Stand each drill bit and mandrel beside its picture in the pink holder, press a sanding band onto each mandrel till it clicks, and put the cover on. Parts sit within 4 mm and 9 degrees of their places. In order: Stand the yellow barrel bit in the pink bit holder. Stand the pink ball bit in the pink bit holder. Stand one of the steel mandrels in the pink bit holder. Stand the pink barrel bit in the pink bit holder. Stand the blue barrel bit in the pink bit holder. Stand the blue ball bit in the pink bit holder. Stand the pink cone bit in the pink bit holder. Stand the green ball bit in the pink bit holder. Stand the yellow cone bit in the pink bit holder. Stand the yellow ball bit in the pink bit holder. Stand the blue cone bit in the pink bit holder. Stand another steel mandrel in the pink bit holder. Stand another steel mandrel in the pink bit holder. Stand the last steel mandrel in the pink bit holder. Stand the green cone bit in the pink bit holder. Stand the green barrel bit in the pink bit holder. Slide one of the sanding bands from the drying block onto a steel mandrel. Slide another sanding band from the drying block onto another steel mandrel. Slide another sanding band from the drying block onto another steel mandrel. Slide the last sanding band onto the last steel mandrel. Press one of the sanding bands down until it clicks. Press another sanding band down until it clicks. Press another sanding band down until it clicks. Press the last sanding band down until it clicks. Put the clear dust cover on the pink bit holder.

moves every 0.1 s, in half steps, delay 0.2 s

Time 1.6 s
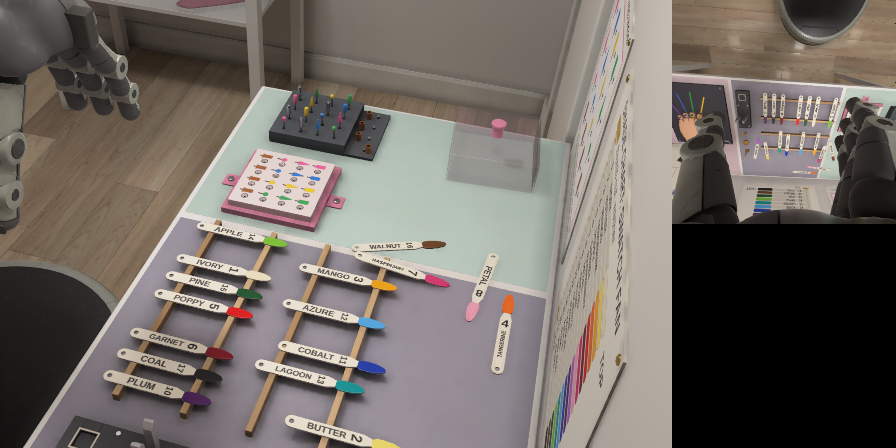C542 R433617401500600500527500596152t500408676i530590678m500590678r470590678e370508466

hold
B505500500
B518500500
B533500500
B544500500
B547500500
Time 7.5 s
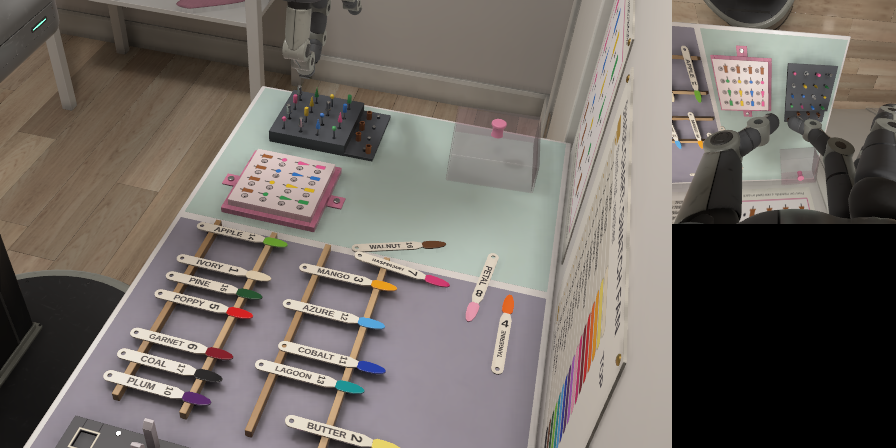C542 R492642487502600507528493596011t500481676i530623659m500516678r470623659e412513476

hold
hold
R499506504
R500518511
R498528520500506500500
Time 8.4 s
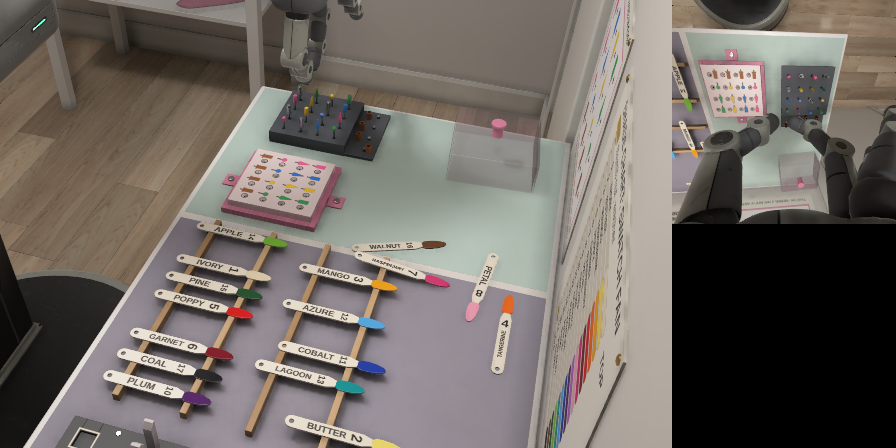C542 R492648491502600507534492594011t500481676i530625657m500516678r470625657e416515478

R496526518499534498500
R498524518500534500500
R498524518500532500500
R497524516500532500500
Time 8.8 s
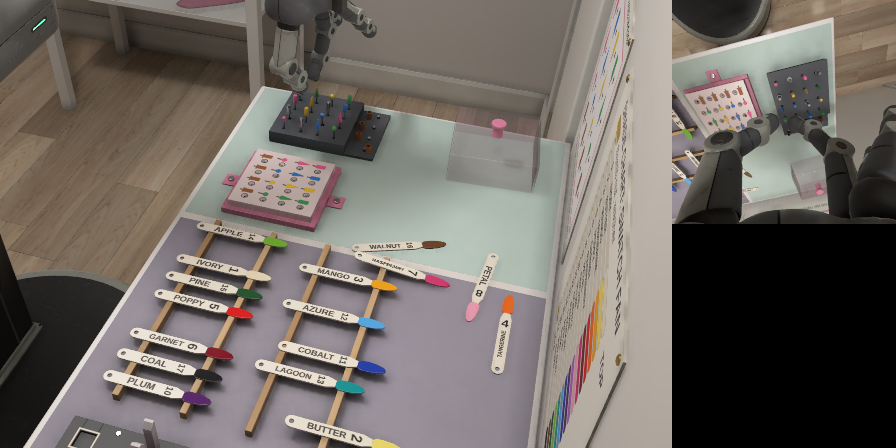C542 R491655497505600506559492580011t500481676i530625657m500516678r470625657e419517483

R498524518500534500500
R498528518499534498500
R497534516499534498500e513512531
R498538513500526500500e518516527
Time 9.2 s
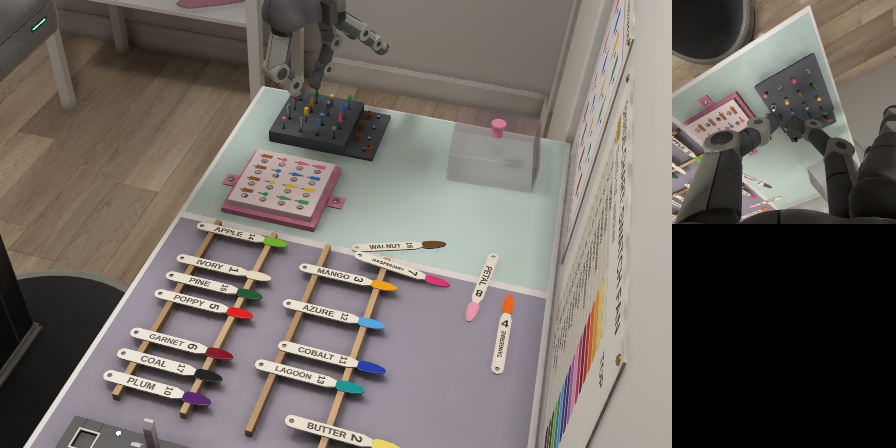C542 R491661500506600505578493562011t500481676i530625657m500516678r470625657e422519488

R499540509500516500500e522520520
R499536504502508499500e521516512
R500526500e517512505
R500514500499500498500e509508501
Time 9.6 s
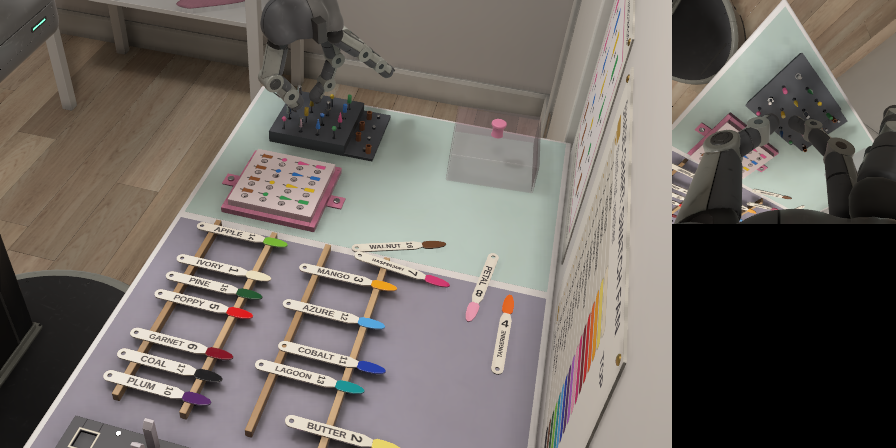C542 R491670503506600503588493548011t500481676i530625657m500516678r470625657e426523493

R500506500
hold
hold
Rt500501500m500499500
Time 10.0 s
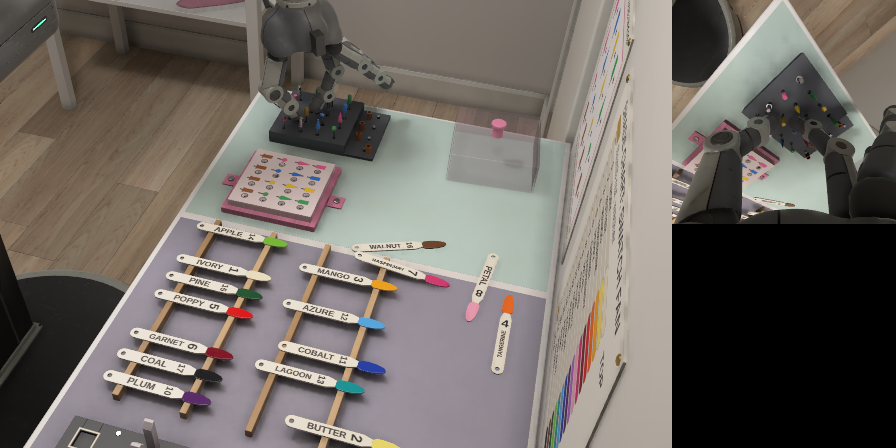C542 R491672503507600503588492547011t500481676i530625657m500516678r470625657e428524493

Rt500505500m500495500
hold
Rt500505500m500495500
Rt500505500m500495500
Rt500502499i500498502m500497498r500498502
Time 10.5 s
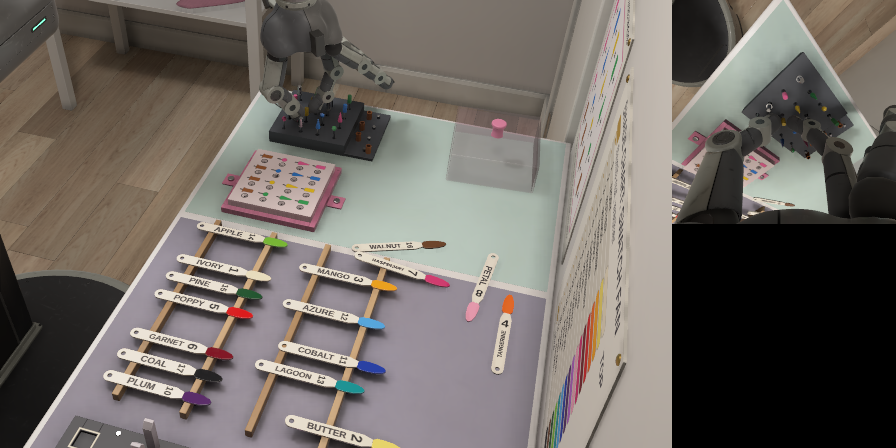C542 R491672503507600503588492547005t500485676i530625657m500513678r470625657e428524493

Rt500501499i500495504r500495504
R500492500i500494505m500497498r500494505
R500478500i500495504r500495504
R499460496i500496503r500496503
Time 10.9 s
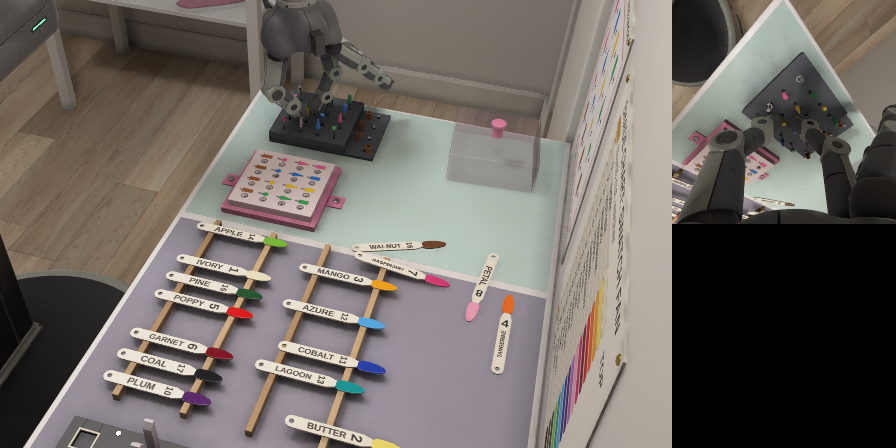C542 R491672503507600503588492547003t500486676i530622659m500512678r470622659e427524493

R500444489
R500448464
R502468427i500498502r500498502
R502488404
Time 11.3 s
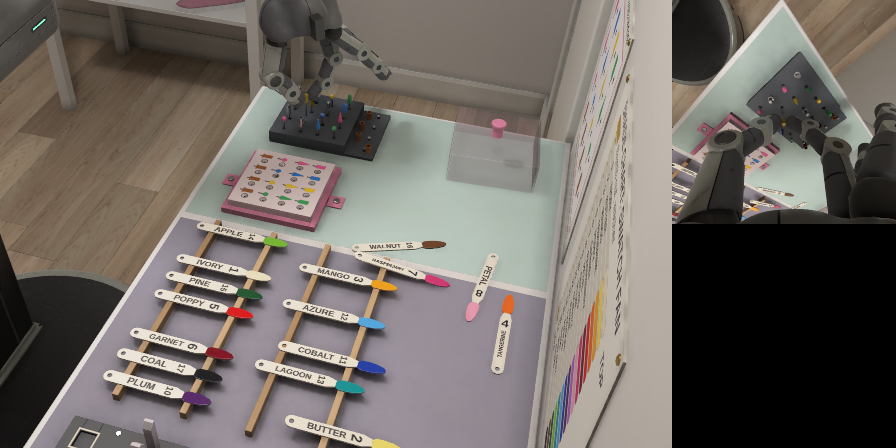C542 R491664502507600503588492547003t500485676i530617663m500512678r470617663e422520492

R502496397
R501498400
R501500402
R500504411
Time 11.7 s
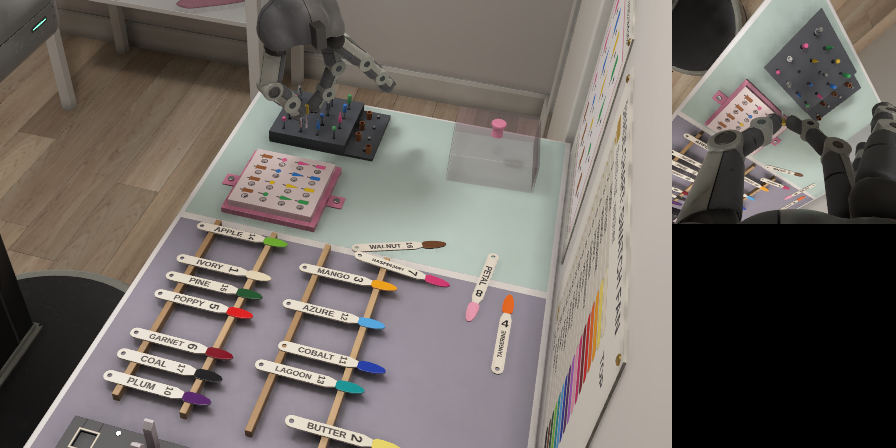C542 R491660481507600504588492547003t500485676i530616664m500512678r470616664e420517480

R500510423
R501520444
R501532468
R500532487
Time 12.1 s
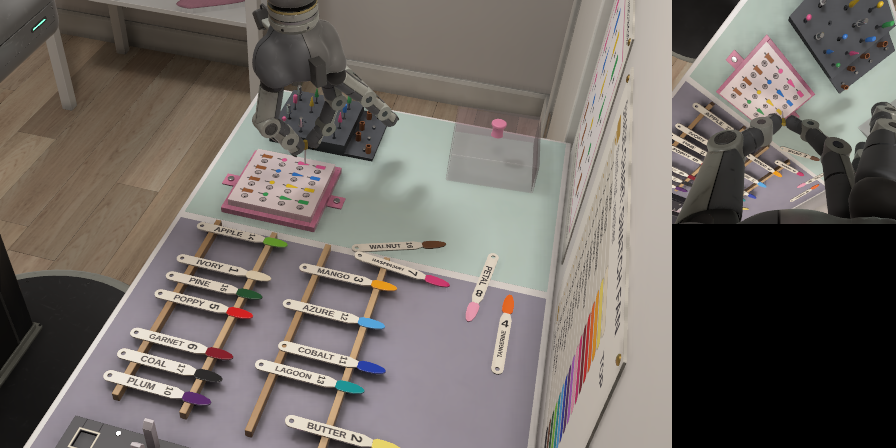C542 R491661462507600504588492547003t500485676i530616665m500512678r470616665e422519472

R501524497
R500514500
R500506500
hold
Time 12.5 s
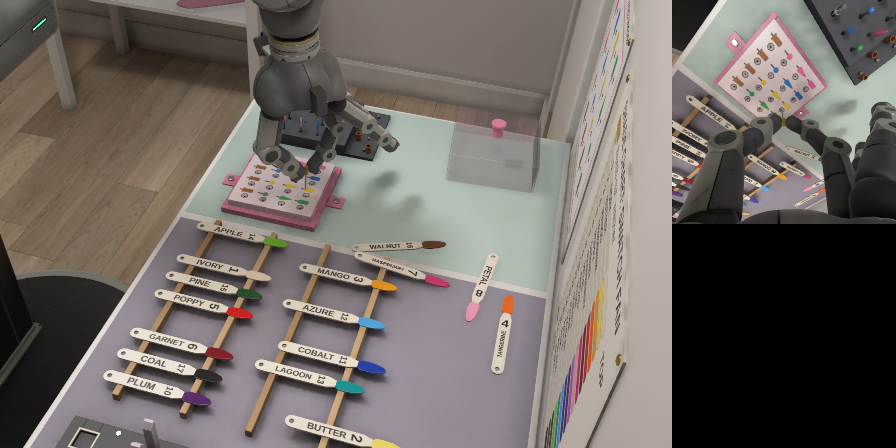C542 R491667459507600504588492547003t500485676i530616665m500512678r470616665e425522470

hold
hold
R500502500
R499504498
R499508498
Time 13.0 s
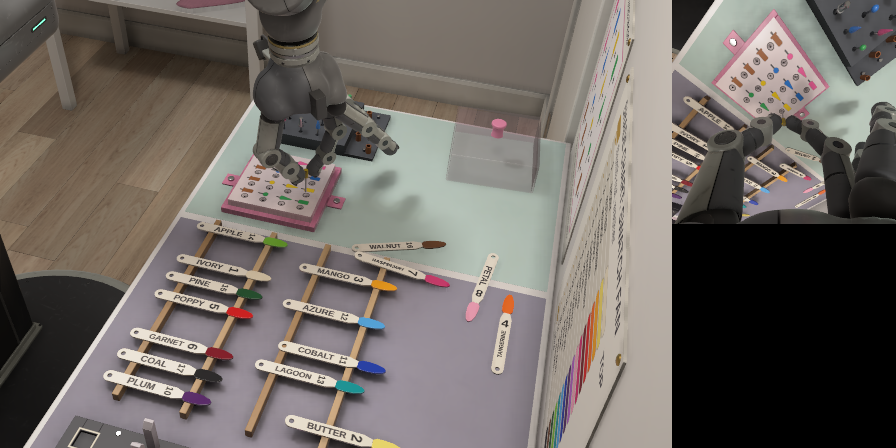C542 R491668459507600503588492547003t500485676i530616665m500512678r470616665e426522470

R497510499
R500510500
R502510499
R502510499
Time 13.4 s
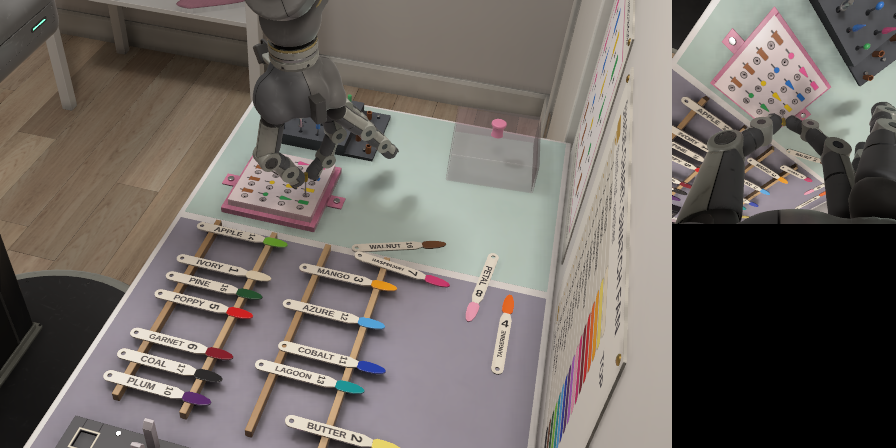C542 R491670459507600503588492547003t500485676i530616665m500512678r470616665e427523470

R500510500
R500508500
hold
hold
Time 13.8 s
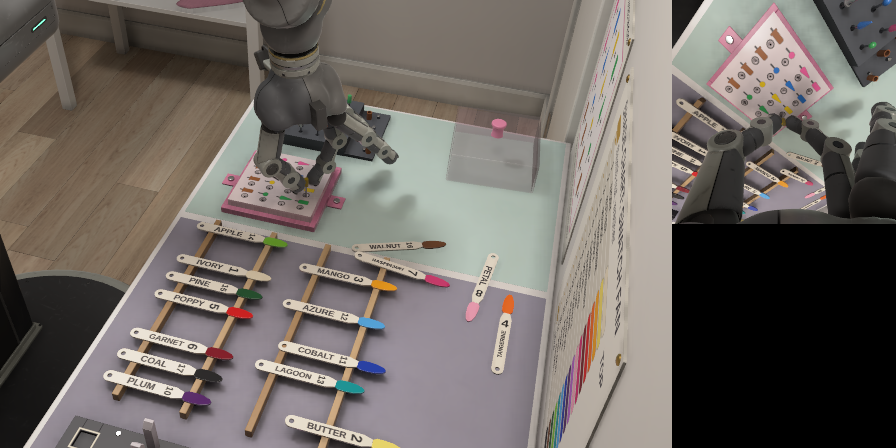C542 R491672459507600503588492547003t500485676i530616665m500512678r470616665e429524470

Rm500498499
Rt500501500m500499500
Rt500499500m500501500
Rt500498500m500502500
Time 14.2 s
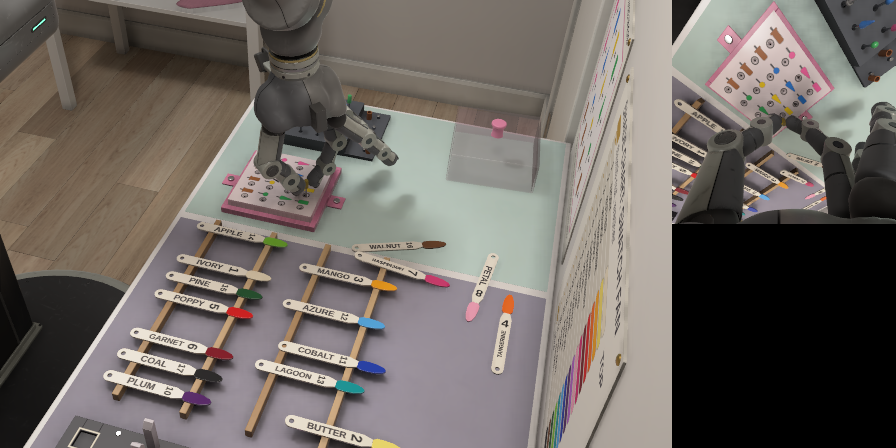C542 R491672459507600503588492547004t500485676i530616665m500512678r470616665e429524470

Rt500497500m500503500
Rt500497500
Ri500503498r500503498
Ri500506495m500501500r500506495
